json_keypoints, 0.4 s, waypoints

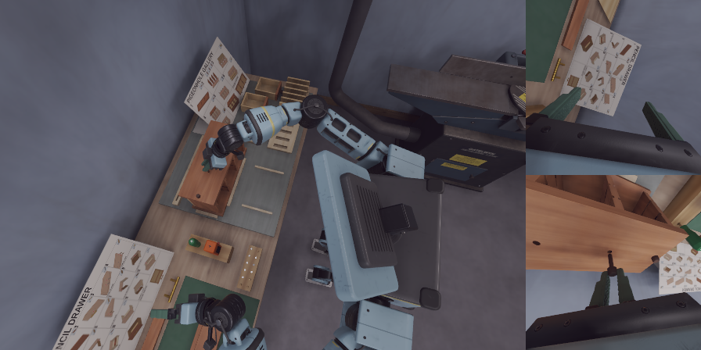R 699 -109 277, 53 31 -79, -51 86 0, 14. L 598 382 342, 84 28 -46, 43 15 89, 110. Base. Camera 338 213 1182, 13 -36 -92, -96 -28 -3
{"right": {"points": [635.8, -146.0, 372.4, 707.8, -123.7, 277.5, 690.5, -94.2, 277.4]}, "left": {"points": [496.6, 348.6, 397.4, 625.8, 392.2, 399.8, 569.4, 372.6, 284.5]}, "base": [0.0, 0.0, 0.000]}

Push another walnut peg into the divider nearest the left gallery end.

{"right": {"points": [635.2, -146.1, 363.9, 704.3, -117.7, 269.4, 694.0, -100.1, 269.4]}, "left": {"points": [497.5, 347.9, 398.2, 626.8, 391.6, 400.6, 570.3, 372.0, 285.4]}, "base": [-0.3, -0.4, 0.000]}
